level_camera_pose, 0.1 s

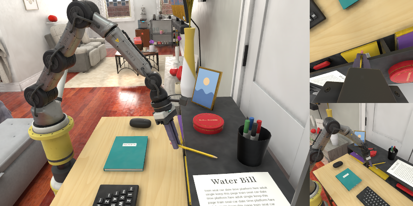R 53 446 589, 29 94 -19, 53 0 85, 6. Camera 562, -2 43 90, 100 5 0
R513611397529594481553500585006

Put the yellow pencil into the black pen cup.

R513609397529594481553500585000
